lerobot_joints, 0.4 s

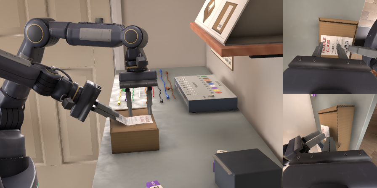R joints -108 39 -77 123 -49 14 171, 446 -23 86, 85 1 -53, -53 0 -85, 0. L joints -40 42 -23 61 10 81 -69, 523 -24 92, 0 -25 -97, -100 0 0, 47. Torso joints 289. Base. Camera 449 -1258 483, 6 96 -26, 100 -8 -5
{"right_j1.pos": -108.2, "right_j2.pos": 38.8, "right_j3.pos": -77.2, "right_j4.pos": 122.8, "right_j5.pos": -49.3, "right_j6.pos": 14.4, "right_j7.pos": 171.2, "right_grip.pos": 0, "left_j1.pos": -40.0, "left_j2.pos": 41.8, "left_j3.pos": -22.6, "left_j4.pos": 61.3, "left_j5.pos": 10.1, "left_j6.pos": 81.2, "left_j7.pos": -69.0, "left_grip.pos": 43, "t1.pos": 288.8, "forward.pos": 0.0, "left.pos": 0.0, "turn_left.pos": 0.0}

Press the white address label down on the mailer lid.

{"right_j1.pos": -108.2, "right_j2.pos": 38.6, "right_j3.pos": -77.1, "right_j4.pos": 122.8, "right_j5.pos": -49.2, "right_j6.pos": 14.6, "right_j7.pos": 171.1, "right_grip.pos": 11, "left_j1.pos": -40.0, "left_j2.pos": 41.9, "left_j3.pos": -22.3, "left_j4.pos": 64.1, "left_j5.pos": 10.2, "left_j6.pos": 78.1, "left_j7.pos": -69.3, "left_grip.pos": 43, "t1.pos": 288.8, "forward.pos": 0.0, "left.pos": 0.1, "turn_left.pos": 0.0}
